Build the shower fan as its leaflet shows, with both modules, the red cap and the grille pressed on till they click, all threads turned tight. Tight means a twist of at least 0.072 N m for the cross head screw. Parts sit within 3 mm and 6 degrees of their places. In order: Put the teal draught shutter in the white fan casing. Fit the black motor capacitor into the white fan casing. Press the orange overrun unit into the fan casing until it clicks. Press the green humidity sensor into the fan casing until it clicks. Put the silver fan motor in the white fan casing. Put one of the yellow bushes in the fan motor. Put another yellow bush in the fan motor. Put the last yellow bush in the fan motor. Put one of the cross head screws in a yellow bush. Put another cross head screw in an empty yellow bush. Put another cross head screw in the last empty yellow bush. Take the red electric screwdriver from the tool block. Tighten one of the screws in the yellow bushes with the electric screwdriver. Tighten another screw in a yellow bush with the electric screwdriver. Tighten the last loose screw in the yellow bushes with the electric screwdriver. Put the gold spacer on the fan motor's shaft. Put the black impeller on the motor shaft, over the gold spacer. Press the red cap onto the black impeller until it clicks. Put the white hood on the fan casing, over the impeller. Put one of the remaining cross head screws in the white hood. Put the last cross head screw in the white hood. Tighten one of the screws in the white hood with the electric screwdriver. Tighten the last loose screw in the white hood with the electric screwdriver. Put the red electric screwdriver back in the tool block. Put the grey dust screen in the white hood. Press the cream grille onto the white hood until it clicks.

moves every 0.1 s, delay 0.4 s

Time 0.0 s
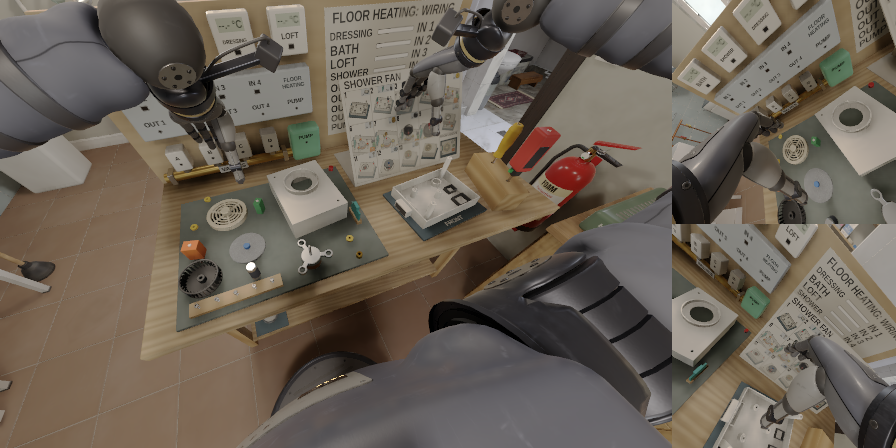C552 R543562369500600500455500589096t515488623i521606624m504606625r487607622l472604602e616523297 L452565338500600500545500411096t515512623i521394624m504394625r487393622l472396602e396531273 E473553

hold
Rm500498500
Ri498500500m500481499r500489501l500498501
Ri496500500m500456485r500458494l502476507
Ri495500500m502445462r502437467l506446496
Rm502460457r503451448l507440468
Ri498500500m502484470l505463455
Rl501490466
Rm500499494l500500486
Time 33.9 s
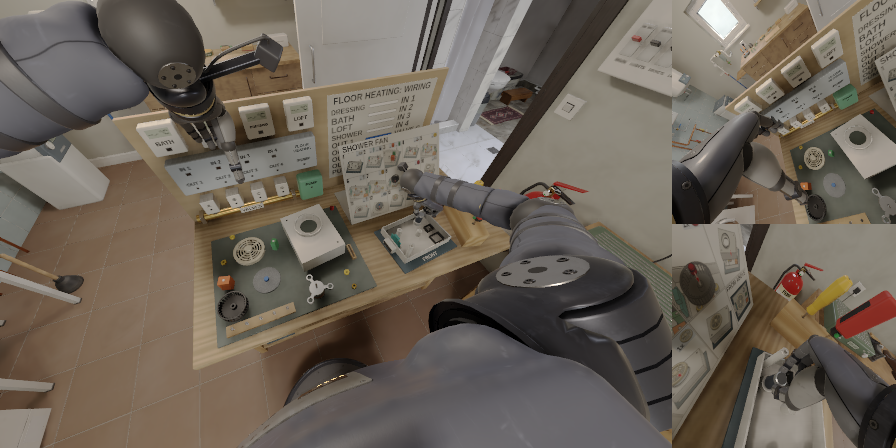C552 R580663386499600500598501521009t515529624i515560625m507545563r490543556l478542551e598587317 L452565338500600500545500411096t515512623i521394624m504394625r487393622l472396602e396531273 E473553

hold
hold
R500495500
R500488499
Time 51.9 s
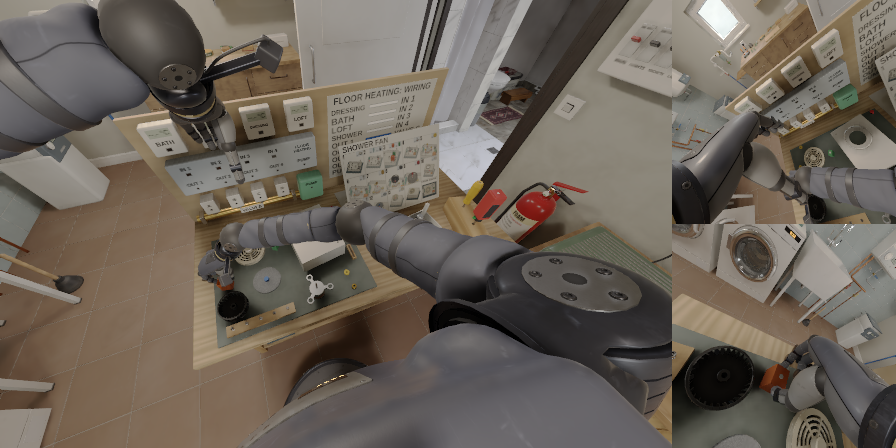C552 R412666323500600500401500488016t515526624i516570625m506543569r490540562l479540556e511595323 L452565338500600500545500411096t515512623i521394624m504394625r487393622l472396602e396531273 E473553

R501477500m500500497l500501498e505487511
R507465501e511481518
R513459503m500501498r499501499l500501498e518480521
R522466506499503500500e526485520
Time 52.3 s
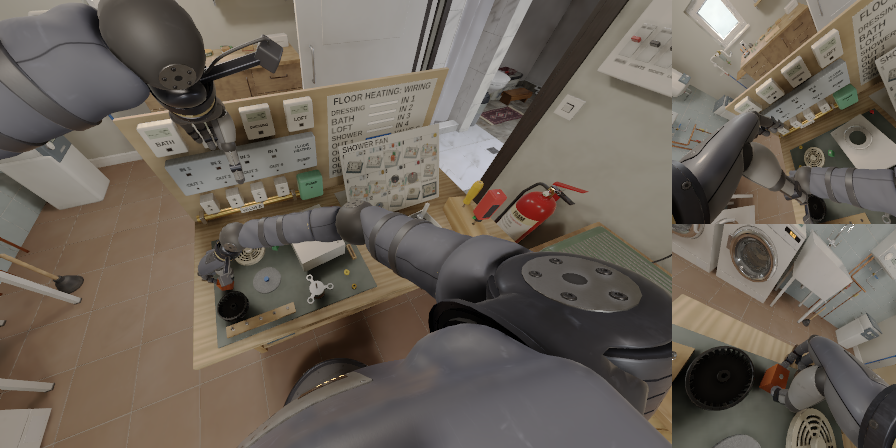C552 R412666323500600500401500488016t515526624i516570625m506543566r490540558l479540553e511595323 L452565338500600500545500411096t515512623i521394624m504394625r487393622l472396602e396531273 E473553

R529478507499507500500
R526489506500512500500m500501500r500502499
R520496504500516499500
R524500505499518500500
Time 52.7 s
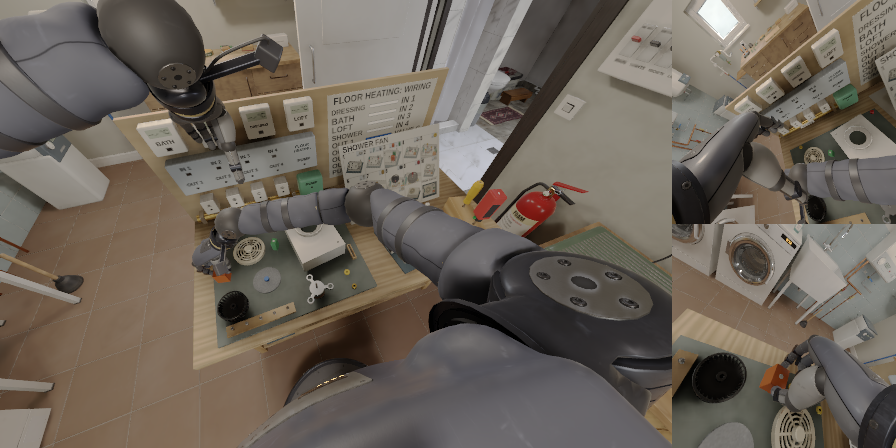C552 R416650324500600500401500488017t515526624i516570625m506544563r490541557l478541551e516588330 L452565338500600500545500411096t515512623i521394624m504394625r487393622l472396602e396531273 E473553

R534500509500519500500
R541500510500519499500
R543500510500519500500
R542501510500518500500e538503500
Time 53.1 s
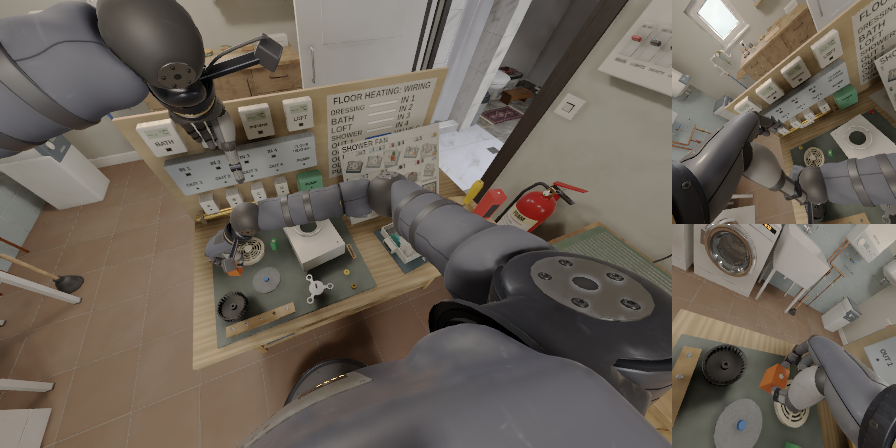C552 R426646326500600500400500508017t515526624i516570625m506545563r490543556l478542551e528586335 L452565338500600500545500411096t515512623i521394624m504394625r487393622l472396602e395531273 E473553

R541501510500518499500
R541500510500518499500
R541501510500518500500
R542500510500519500500
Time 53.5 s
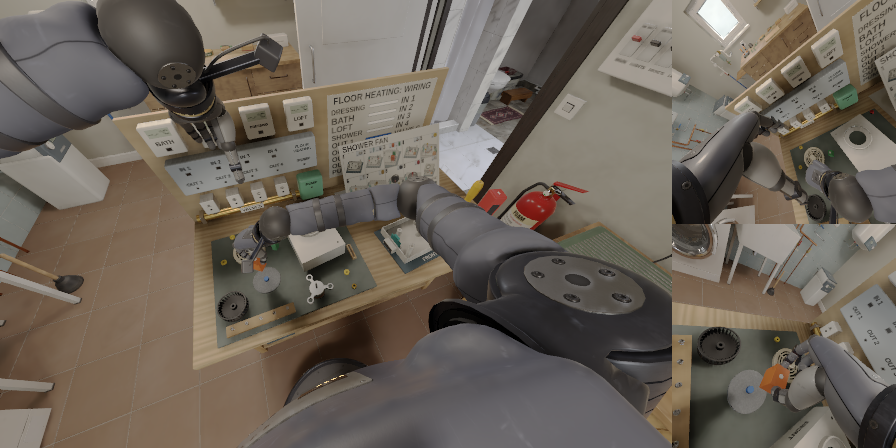C552 R444646330499600500407499536017t515526624i516570625m506545563r490543556l478542551e544590336 L452565338500600500545500411096t515512623i521394624m504394625r487393622l472396602e395531273 E473553

R542500510500519499500
R542500510500518499500e531496493
R541500510500518499500e530494493
R541501510500518500500e530495491
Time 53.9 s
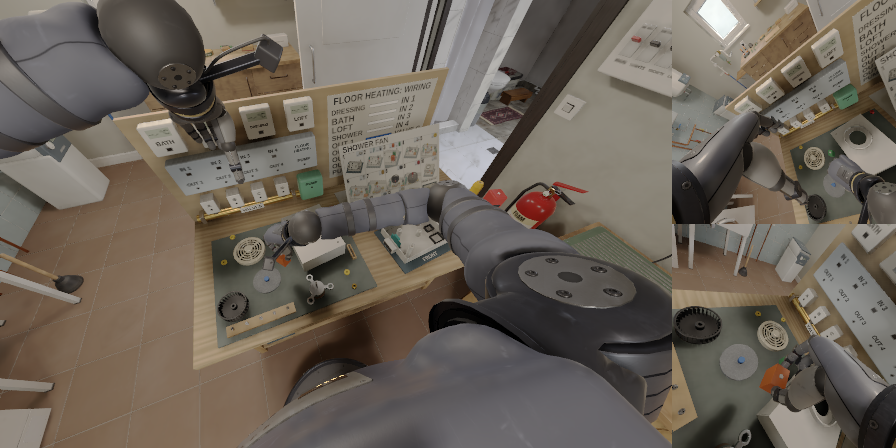C552 R462647335499600500420499560017t515526624i516570625m506545563r490543556l478542551e560591334 L452565338500600500545500411096t515512623i521394624m504394625r487393622l472396602e396531273 E473553

R541501510500518500500e529495490
R542500510499518499500e527493490
R540500510500518499500e525493490
R535500508500518500500e520494491
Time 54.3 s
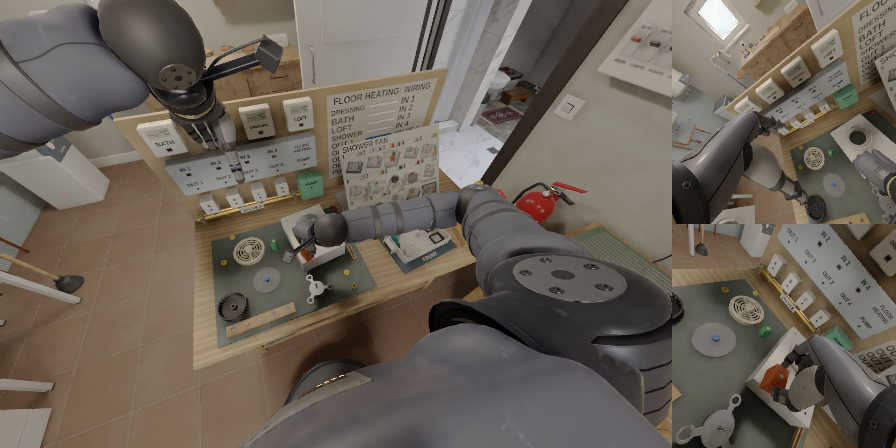C552 R480647339500600500440499580017t515526624i516570625m506545563r490543556l478542551e574590331 L452565338500600500545500411096t515512623i521394624m504394625r487393622l472396602e396531273 E473553

R531500507500517500500
R537500510500515499500
R545501511500514499500
R542501510500515500500
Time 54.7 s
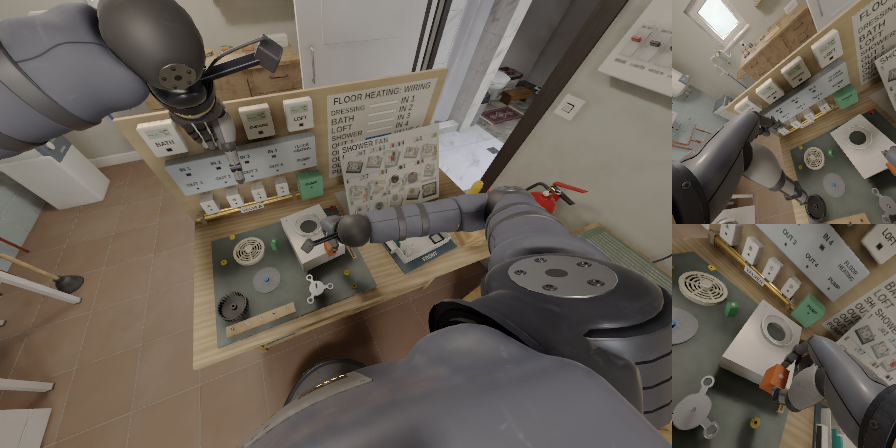C552 R497647344500600500463500593017t515526624i516570625m506545563r490543556l478542551e586588326 L452565338500600500545500411096t515512623i521394624m504394625r487393622l472396602e395531273 E473553

R535500508500517500500
R535500508500518499500t504524492
R538501510500518499500
R540501510500518500500
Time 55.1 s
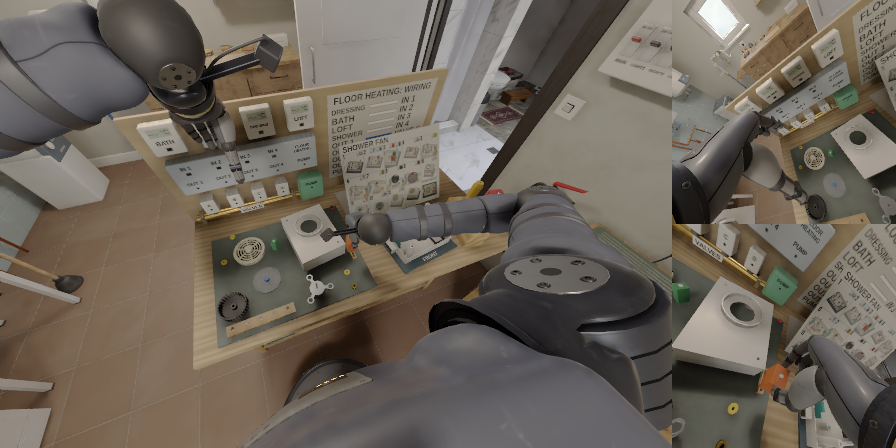C552 R515647348500600500486500599017t515526624i516570625m506545563r490543556l478542551e597583321 L452565338500600500545500411096t515512623i521394624m504394625r487393622l472396602e396531273 E473553

R542501510500518500500e516481491
R543502510500519500500
R542501511500519500500
R541501510500518499500
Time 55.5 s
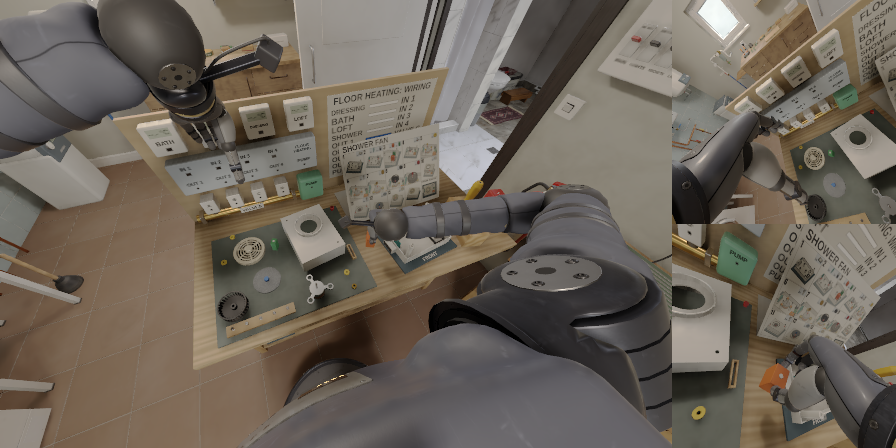C552 R531647352500600500513500599017t516526624i516571625m506545563r490543556l478542551e604578316 L452565338500600500545500411096t515512623i521394624m504394625r487393622l472396602e396531273 E473553

R540501510500518499500
R540502509500517500500
R540501510500516500500
R538501509500516500500t501524492
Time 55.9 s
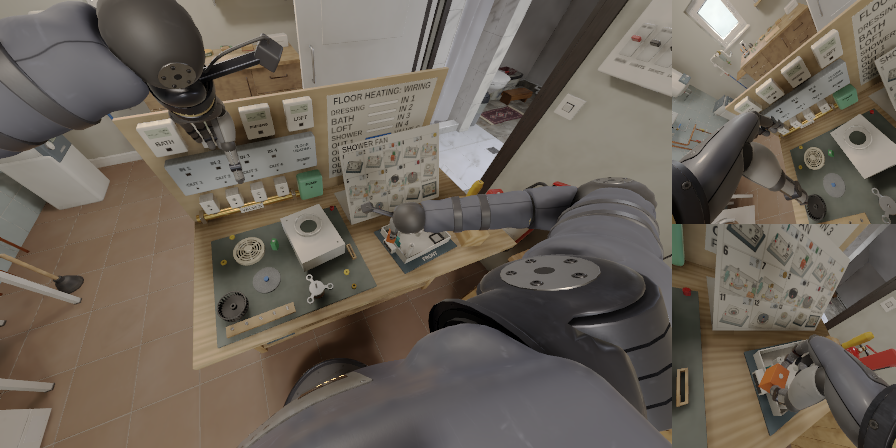C552 R549648356499600500540500592017t516526624i516571625m506545563r490543556l478542551e610570312 L452565338500600500545500411096t515512623i521394624m504394625r487393622l472396602e395531273 E473553

R536503509500517500500
R537504509500518499500
R539503510500518499500
R539503510500517500500
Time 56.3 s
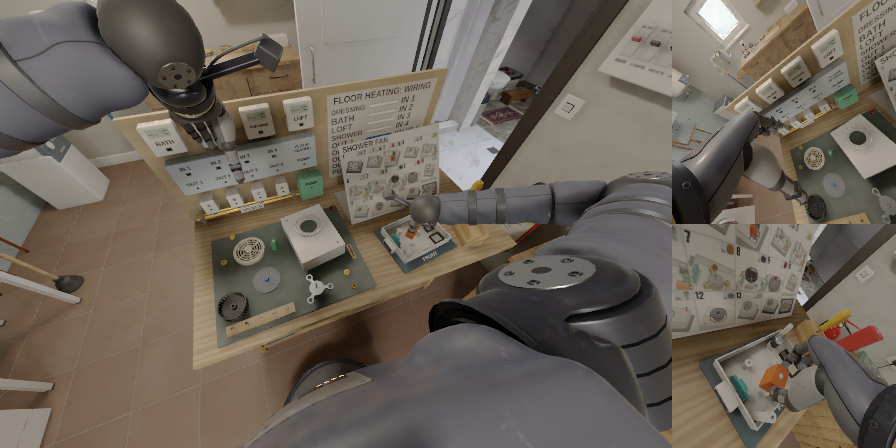C552 R566648360500600500561500579017t517526624i516571625m506545563r490543556l478542551e615564308 L452565338500600500545500411096t515512623i521394624m504394625r487393622l472396602e396531273 E473553

R536503509500516500500
R529502506500513500500
R520501504500509500500
R510500502
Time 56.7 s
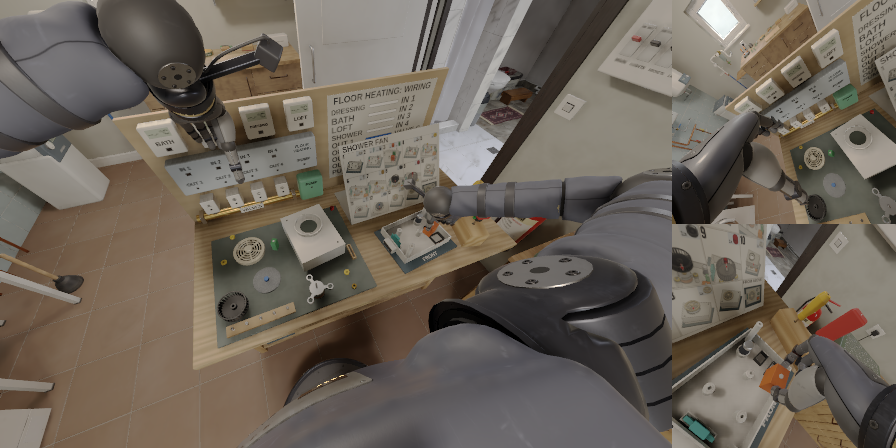C552 R583650364500600500580500560017t516526624i516571625m506545563r490543556l478542551e617561306 L452565338500600500545500411096t515512623i521394624m504394625r487393622l472396602e396531273 E473553

R502500501500501499500
hold
hold
hold
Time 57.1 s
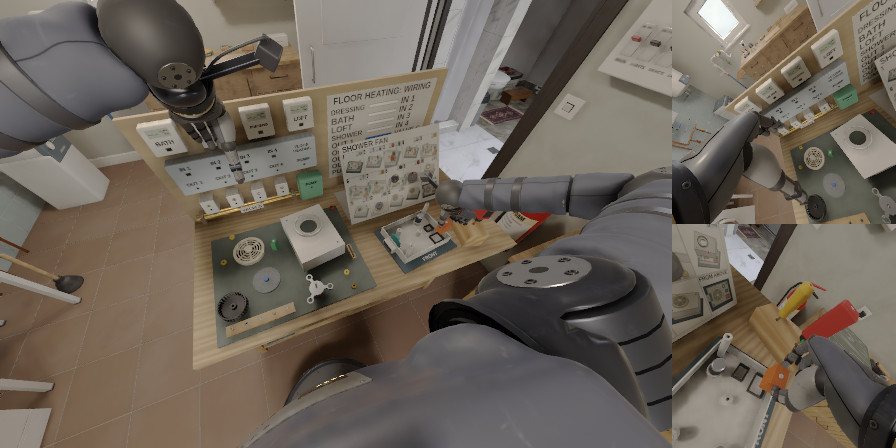C552 R594651367500600500589500545017t516526624i516571625m506545563r490543556l478542551e617559305 L452565338500600500545500411096t515512623i521394624m504394625r487393622l472396602e395531273 E473553

hold
hold
hold
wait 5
R499511499
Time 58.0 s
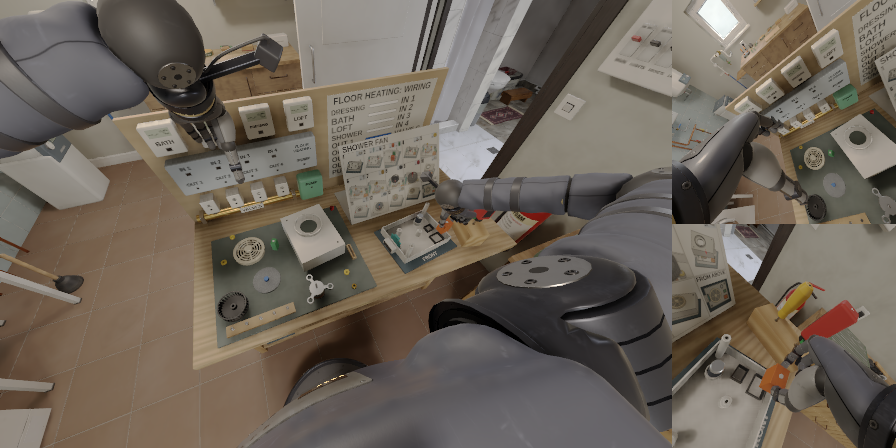C552 R594651367500600500589500545017t516526624i516571625m506545563r490543556l478542551e617560305 L452565338500600500545500411096t515512623i521394624m504394625r487393622l472396602e396531273 E473553

R498521499
R498523500
R500518500
R501513500500500499500
R500510499
R500508499
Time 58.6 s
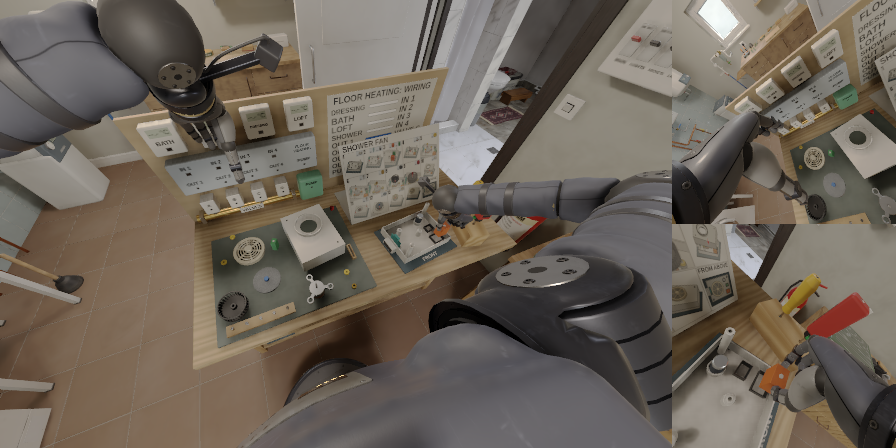C552 R593657367500600500589500545017t516526624i516571625m506545563r490543556l478542551e616562307 L452565338500600500545500411096t515512623i521394624m504394625r487393622l472396602e396531273 E473553

R499509500
R500509500
R500509500
R500511499
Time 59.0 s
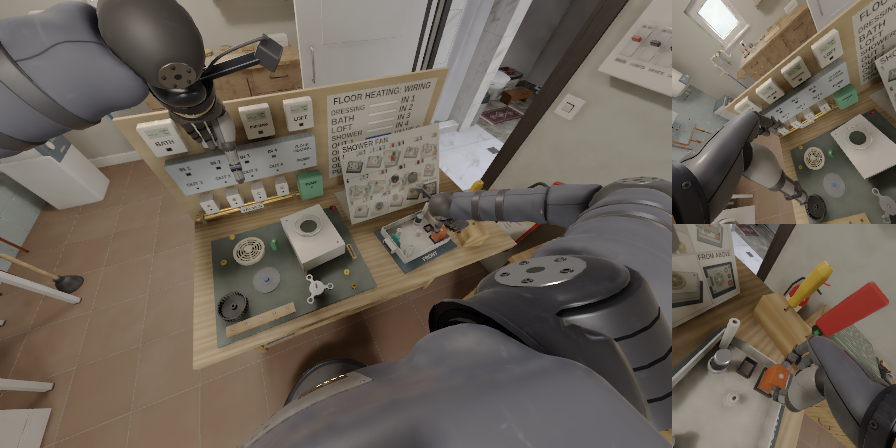C552 R593663367501600500589499545017t516526624i516571625m506545563r490543556l478542551e615566308 L452565338500600500545500411096t515512623i521394624m504394625r487393622l472396602e396531273 E473553

R500514499
hold
hold
R500508500
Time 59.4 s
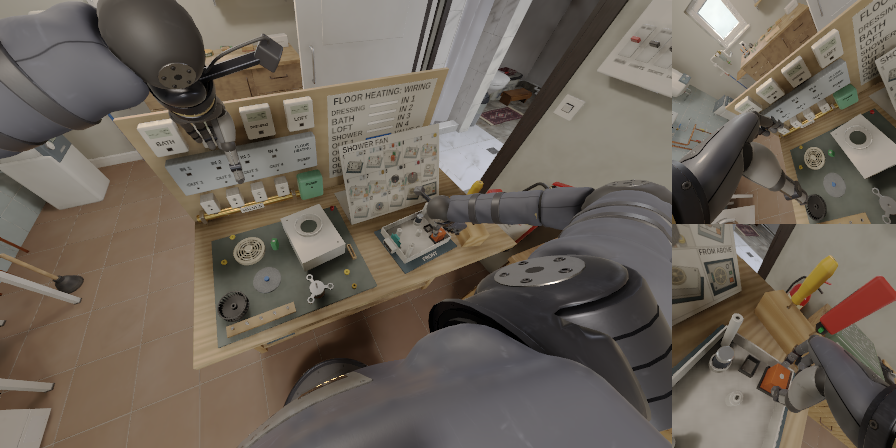C552 R594665368501600501589499545017t515526624i516570625m506545563r490543556l478542551e614568309 L452565338500600500545500411096t515512623i521394624m504394625r487393622l472396602e396531273 E473553

R500503499
R500500500
R500497500
R500497499
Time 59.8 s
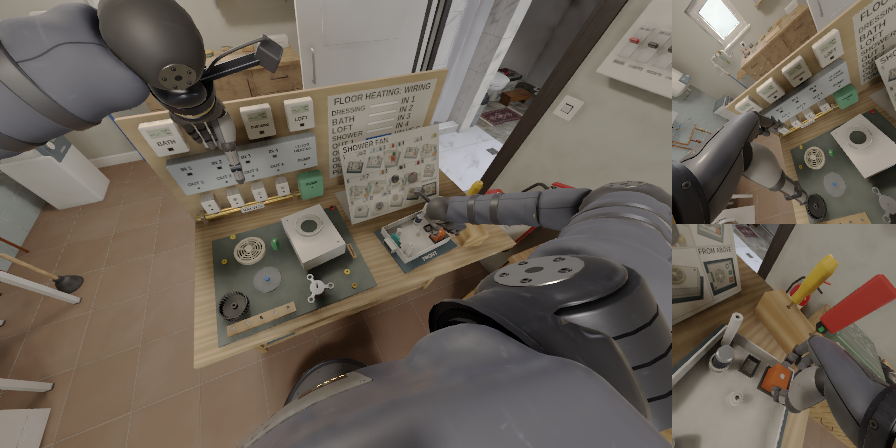C552 R594666368501600501589498545017t515526624i516570625m506545563r490543556l478542551e614569310 L452565338500600500545500411096t515512623i521394624m504394625r487393622l472396602e396531274 E473553

R500497500
hold
hold
Rt501513497i501487497
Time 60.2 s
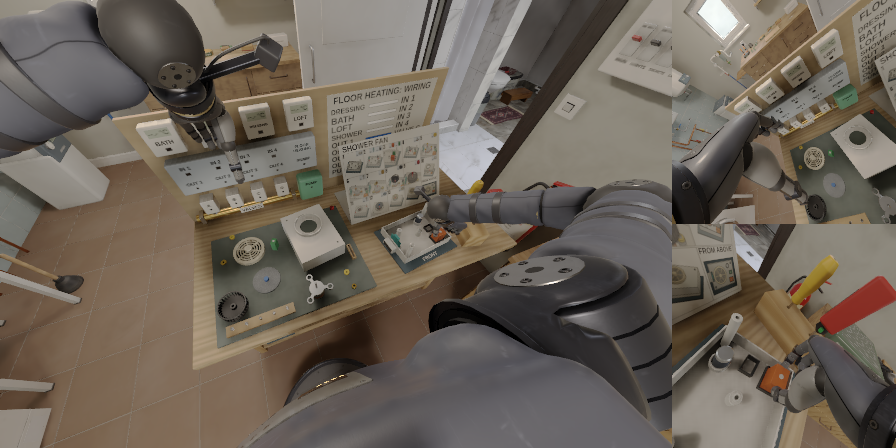C552 R593665367501600500589499545017t515525624i516570625m506545563r490543556l478542551e614568308 L452565338500600500545500411096t515512623i521394624m504394625r487393622l472396602e395531273 E473553

Rt501500500i500499500
Rt500499500i500501500
Rt500498500i500503500
Rt500497500i500504500
R500500499t500497500
Rt500495500i500501500m500499502r500499501l500499501
Rm500499505r500499502
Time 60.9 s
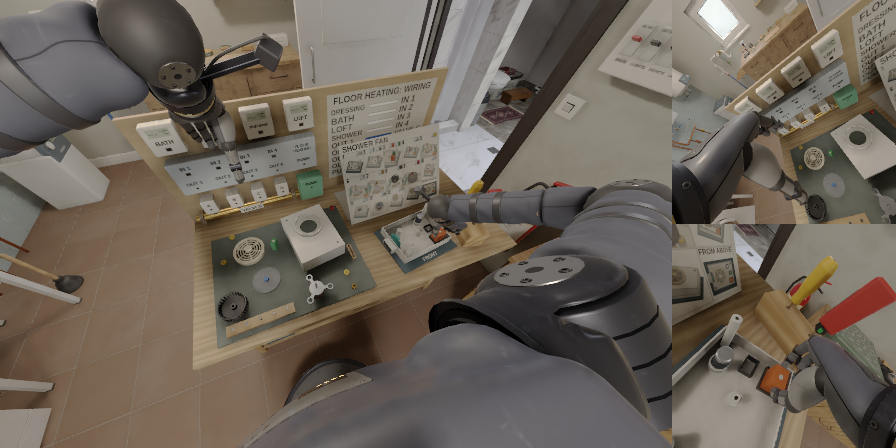C552 R593664367501600500589499545020t515523624i516572625m506545563r490543556l478542551e614568308 L452565338500600500545500411096t515512623i521394624m504394625r487393622l472396602e395531273 E473553

R499494499i500501500m500500506r500498506l500499504
R498483499m500500506r500499504
R490474500m500500506l501499506
R476470499m500499505r500498503
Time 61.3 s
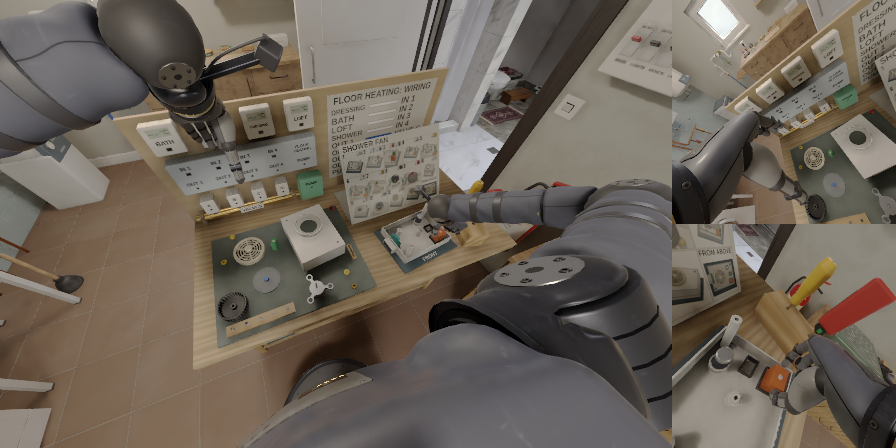C552 R593664367501600500589499545025t515520624i515575625m506545563r490543556l478541551e614568308 L452565338500600500545500411096t515512623i521394624m504394625r487393622l472396602e396531273 E473553

R472476498500496500500t500505500i499496500r500499505l501499504
R479488499500488500500
R483497499499483500500i500496500
R480500498499481501500
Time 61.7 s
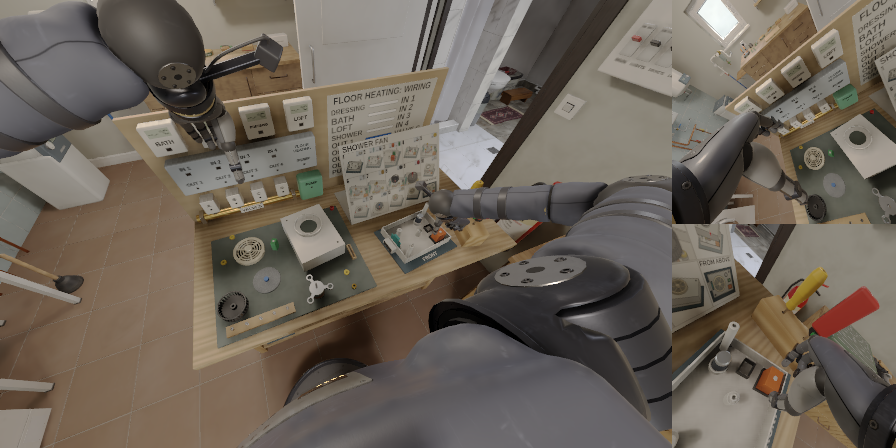C552 R592658367501600500589499545028t515517624i515576625m506544571r490541561l478540555e615565307 L452565338500600500545500411096t515512623i521394624m504394625r487393622l472396602e395531273 E473553

R473500498500481501500t501510498i502489498m500500499r500501499l500500499
R466500498500481500500t500502500i500498500m500500501r500501500l500500501e495505506
R462500498500481500500t501511498i501489498m500500498r500500499l500500499e493507508
R461500499500481500500t500497501i499504501m500500501r500500501l500500501
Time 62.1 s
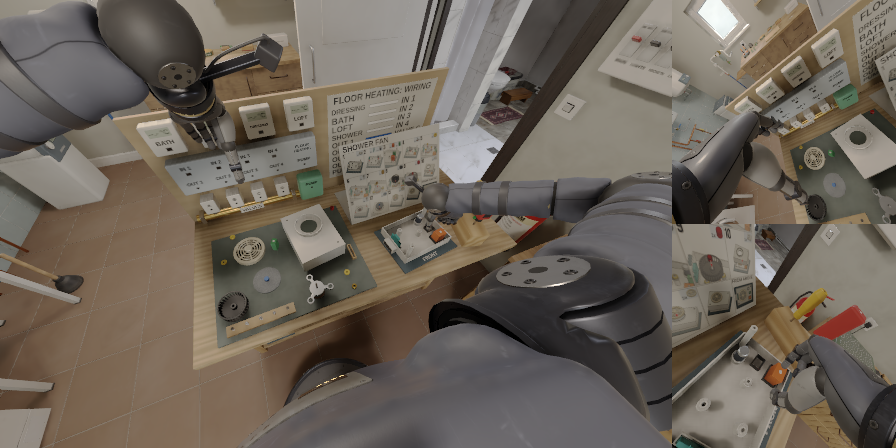C552 R582651366501600500582499558021t515522624i515573625m506543574r490540566l479539559e616564307 L452565338500600500545500411096t515512623i521394624m504394625r487393622l472396602e396531273 E473553

R462501497500482501500
R463500497500482501500t499494501i499506501r500500501
R463500498500481500500
R462500498500481500500
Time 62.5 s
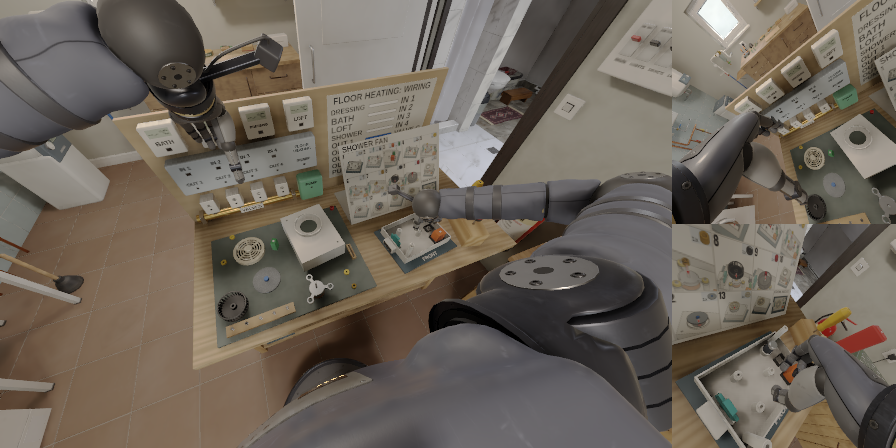C552 R568651366501600500562499579012t516528623i516566625m506543574r490541565l479539559e614565309 L452565338500600500545500411096t515512623i521394624m504394625r487393622l472396602e396531273 E473553

R462500498500481501500
R462500498500481501500
R464500498500482500500
R467500498501482500500
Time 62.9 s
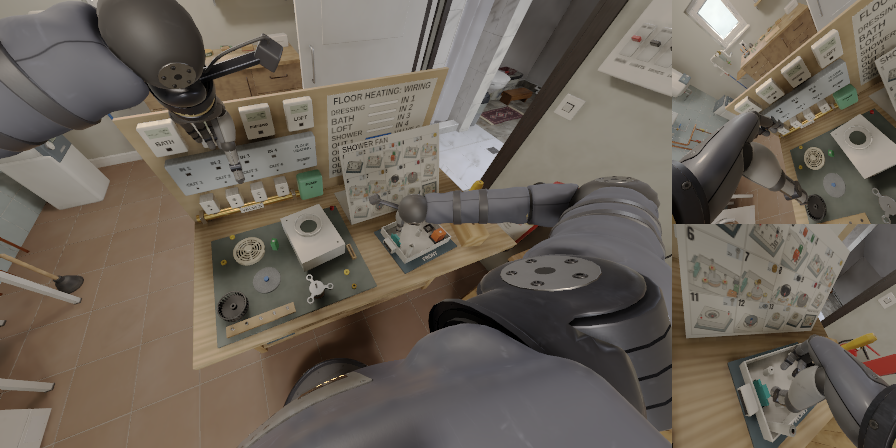C552 R552651365501600500537500593017t515524624i515570625m506543574r490540566l478539560e610570313 L452565338500600500545500411096t515512623i521394624m504394625r487393622l472396602e395531273 E473553

R467500498500481501500
R467500498500481501500e489504509
R465500498500481500500
R461500498500482500500
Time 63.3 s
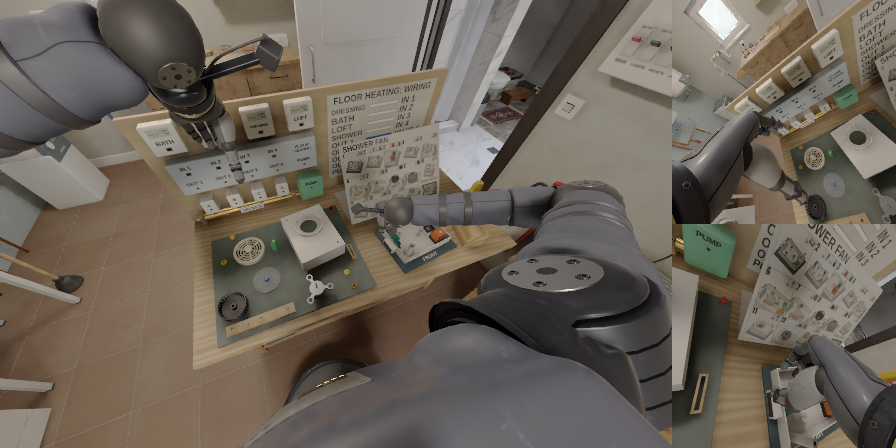C552 R535652364501600500510500599017t515524624i515570625m506543574r490540566l478539560e606575316 L452565338500600500545500411096t515512623i521394624m504394625r487393622l472396602e396531273 E473553

R458500497500482500500
R457500497500481501500
R458499498500481501500
R460499497500482500500
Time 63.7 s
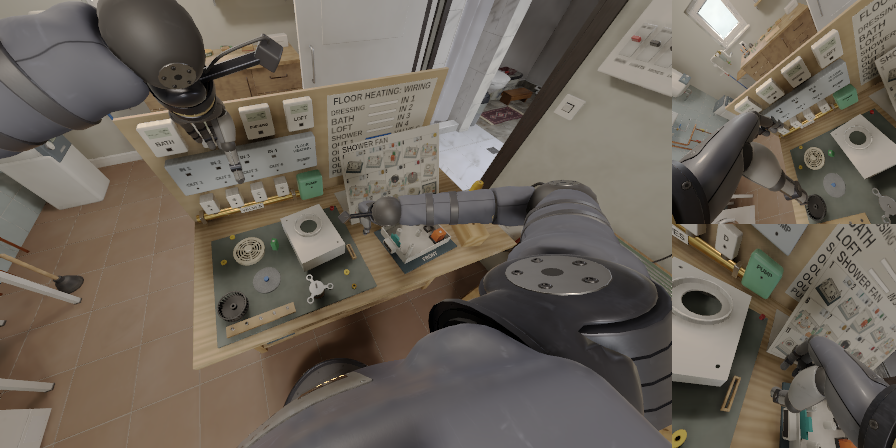C552 R521652363500600500481500598017t515524624i515570625m506543574r490540566l478539560e600578320 L452565338500600500545500411096t515512623i521394624m504394625r487393622l472396602e395531273 E473553

R462499498500482500500e476503513
R462500498500481500500e476501513
R462500498500481501500e476501512
R462501497500481501500
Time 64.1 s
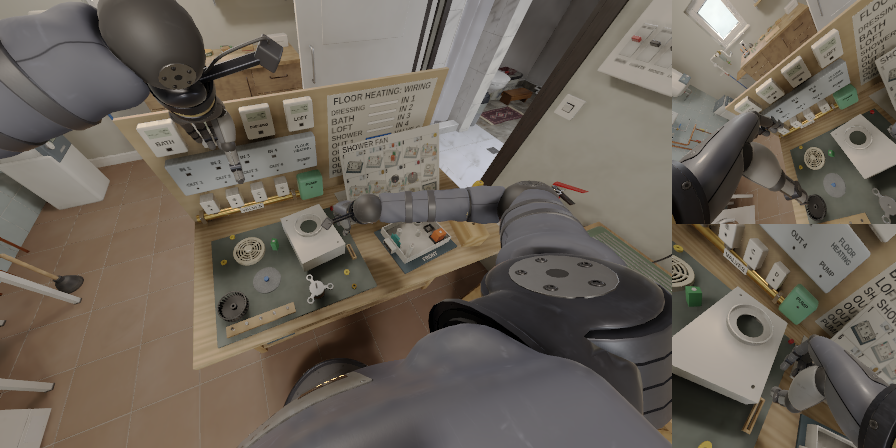C552 R503652362500600500455500589017t515524624i515570625m506543574r490540566l478539560e591583325 L452565338500600500545500411096t515512623i521394624m504394625r487393622l472396602e396531273 E473553

R463499498500482500500
R463499498500482500500
R463500498500482501500
R465501497500482501500
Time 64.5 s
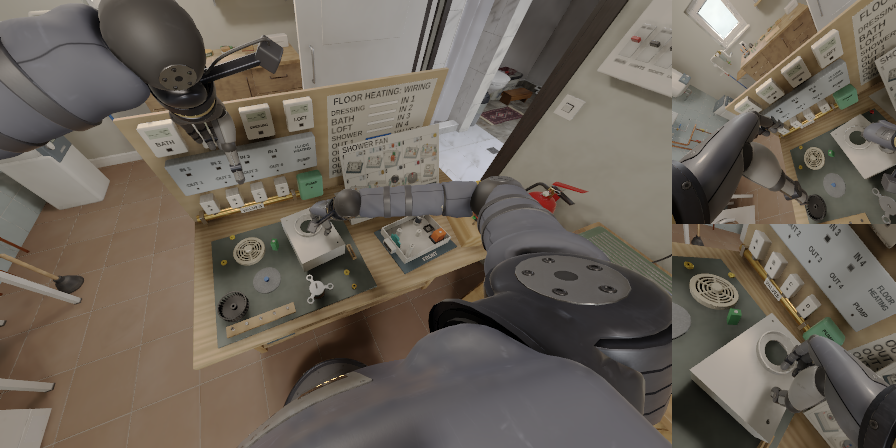C552 R486652361500600500432500573017t515524624i515570625m506543574r490540566l478539560e580585331 L452565338500600500545500411096t515512623i521394624m504394625r487393622l472396602e396531273 E473553

R465502498500482500500
R464504498500482500500
R464505498500483500500e463497506
R466505498500483500500e464498503
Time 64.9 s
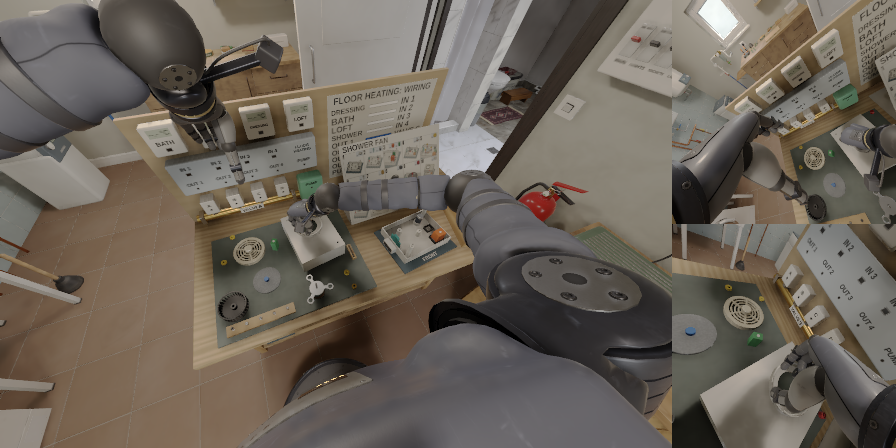C552 R470652361500600500414500552017t515524624i515570625m506543574r490540566l478539560e568585335 L452565338500600500545500411096t515512623i521394624m504394625r487393622l472396602e396531273 E473553

R473505499500486501500e470501500
R483508499500492501500
R493508499501496500500
R498504499
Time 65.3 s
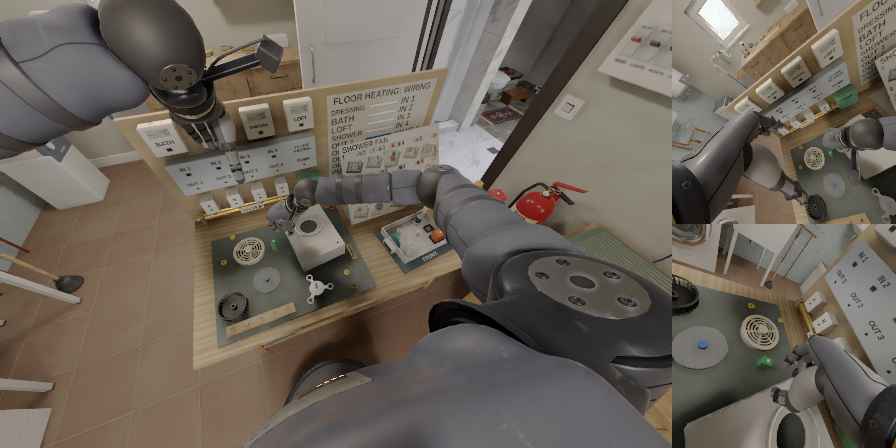C552 R454654360501600499404501527017t515524624i515570625m506543574r490540566l478539560e552584339 L452565338500600500545500411096t515512623i521394624m504394625r487393622l472396602e396531273 E473553

hold
hold
hold
hold
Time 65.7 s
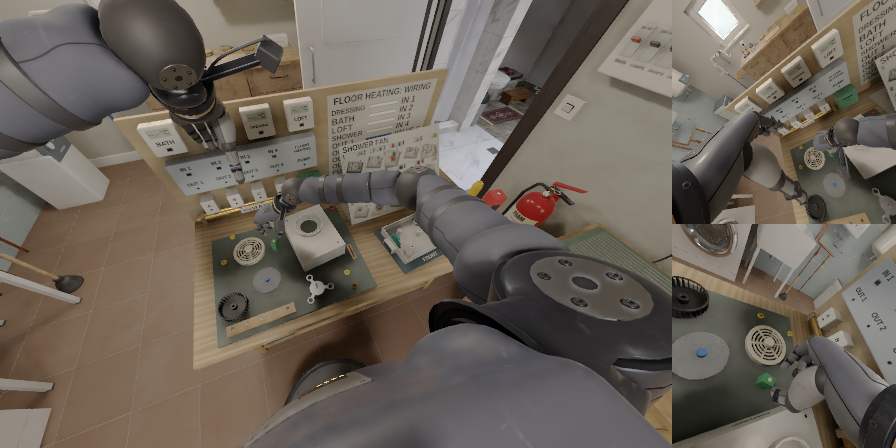C552 R446657359501600500401501513017t515524624i515570625m506543574r490540566l478539560e543585338 L452565338500600500545500411096t515512623i521394624m504394625r487393622l472396602e396531273 E473553

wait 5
R499505500500501501500
R498510499
R498515499
R499518500
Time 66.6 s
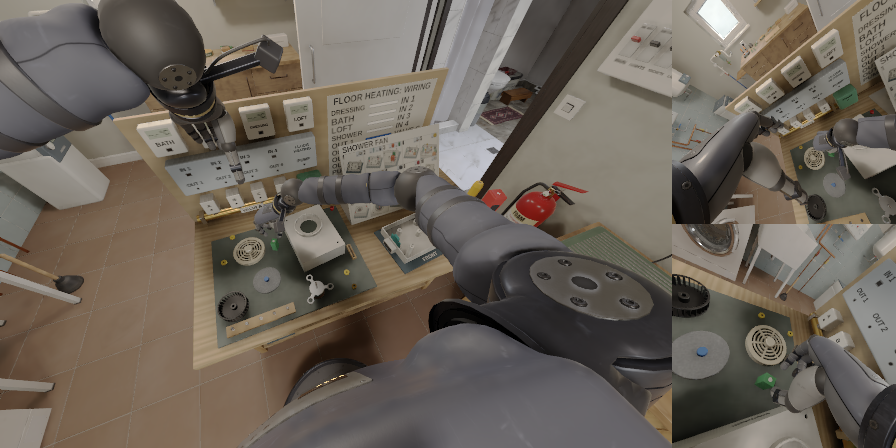C552 R446657359501600500401501513017t515524624i515570625m506543574r490540566l478539560e543585338 L452565338500600500545500411096t515512623i521394624m504394625r487393622l472396602e396531273 E473553

R500517500
R500512500
R500506500
hold
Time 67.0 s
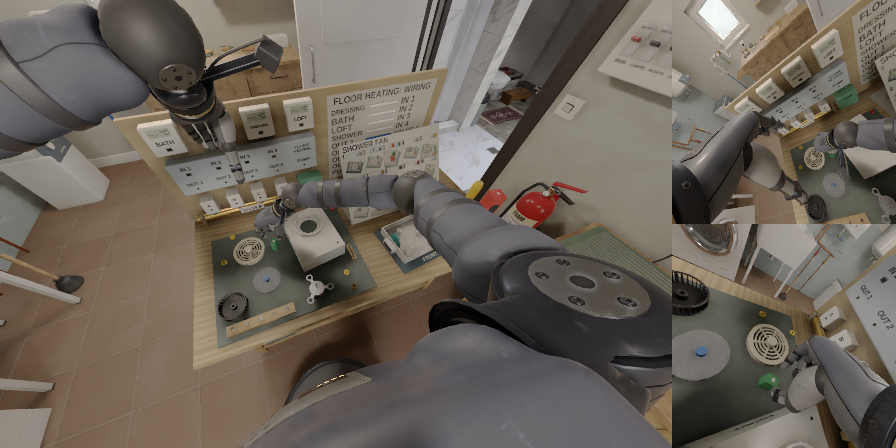C552 R445661359500600500401500514017t515524624i515570625m506543574r490540566l478539560e541587337 L452565338500600500545500411096t515512623i521394624m504394625r487393622l472396602e396531273 E473553

hold
Rt500504500i500497500
Rt500505500i500496500
Ri500496500
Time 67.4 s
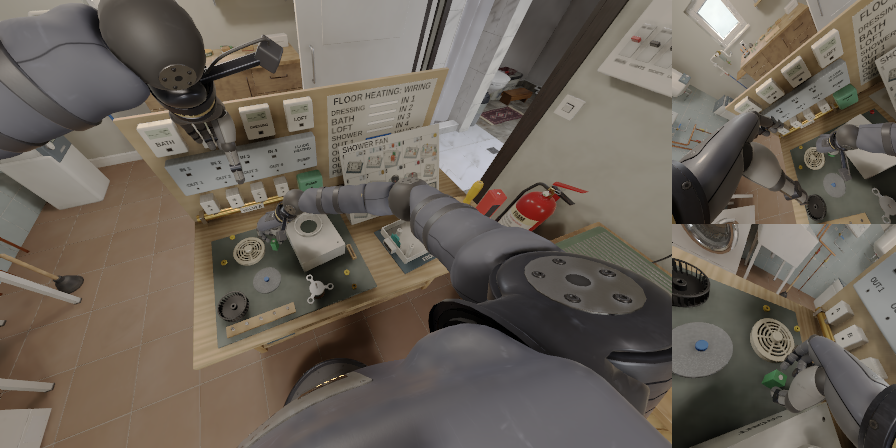C552 R445666359500600500401500514017t515524624i515570625m506543574r490540566l478539560e540590335 L452565338500600500545500411096t515512623i521394624m504394625r487393622l472396602e396531273 E473553

Rt500504500i500496500
Rt500503500i500496500
Rt500503500i500496500
Rt500503500i500495500
Rt500504500i500495500
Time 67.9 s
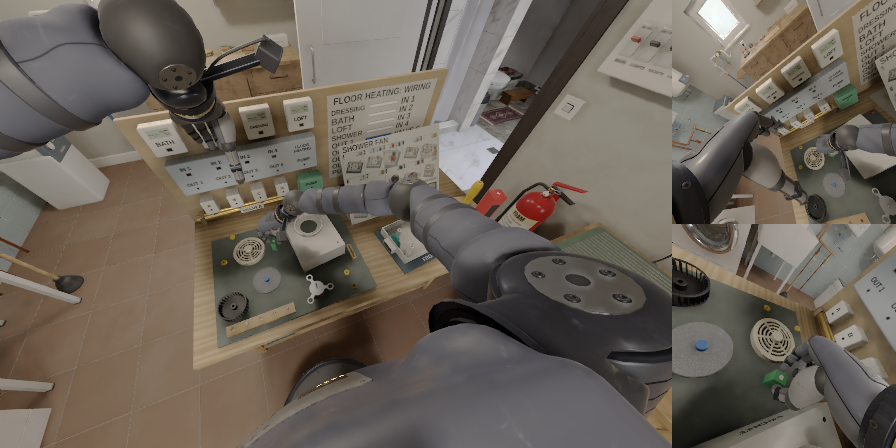C552 R445666359500600500401500514011t515528624i515566625m506543574r490540566l478539560e540590335 L452565338500600500545500411096t515512623i521394624m504394625r487393622l472396602e396531273 E473553

Rt500504499i500495499l500500499
Rt501514495i502487495m500500497r500500497l501500497
Rt502523491i504478490
Rt502524491i504477490m500500497r500500497l501501497
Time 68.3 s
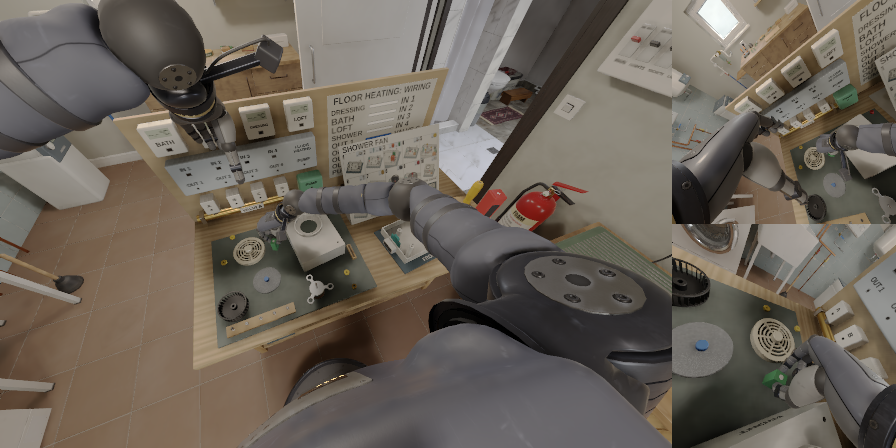C552 R445666359500600500401500514007t515531624i515562626m506543574r490540566l478539560e540590335 L452565338500600500545500411096t515512623i521394624m504394625r487393622l472396602e396531273 E473553

R500500500t502524491i504476490m500500497r500500497l501500497
Ri504477490m500500497r500500497l500500498
Rm500500497r500500497l500500498
Rt506524491m500500497r500500497l500500498
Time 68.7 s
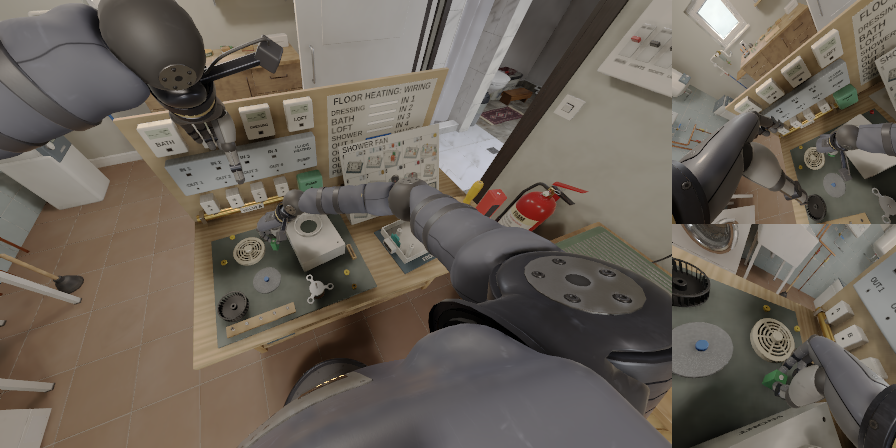C552 R445666359500600500401500514004t515533624i516560625m506543572r490540564l479539558e540590335 L452565338500600500545500411096t515512623i521394624m504394625r487393622l472396602e396531273 E473553

Rt510522491i496477489m500500497l500501498
Rt512520493i495478490m500500497r500501497l500501498
Rt513518494i497481492m500500497l500501498
Rt510518494i500484494
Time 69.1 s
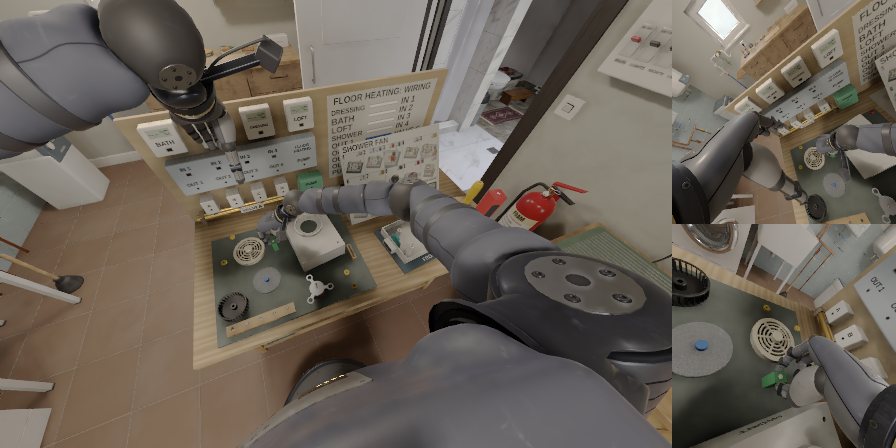C552 R445666359500600500401500514001t510535623i524559625m506544569r490540560l479539555e540590335 L452565338500600500545500411096t515512623i521394624m504394625r487393622l472396602e396531273 E473553

Rt505517494i500485494m500501498r499501499l500501499
Rt501515495i500487495
Rm500501499r499502499
Rt498513496i502487496
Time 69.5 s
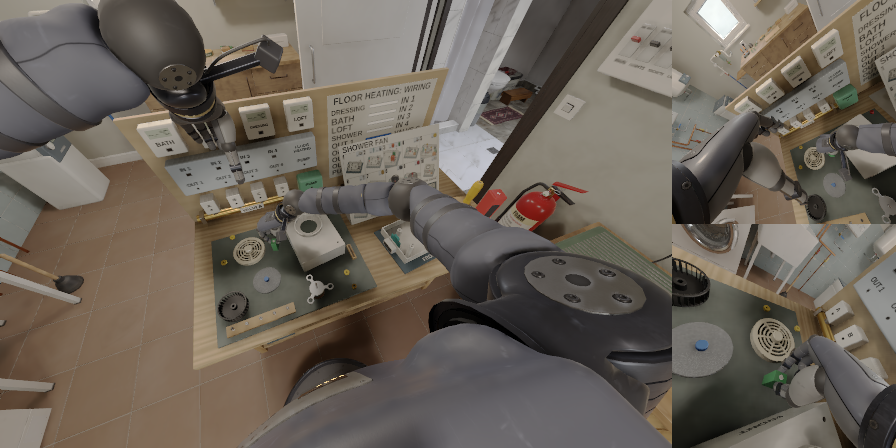C552 R445666359500600500401500514004t516533624i518560625m506544565r490541557l479541552e540590335 L452565338500600500545500411096t515512623i521394624m504394625r487393622l472396602e396531273 E473553

Ri502488496
hold
R500498500t499512496
R500489500
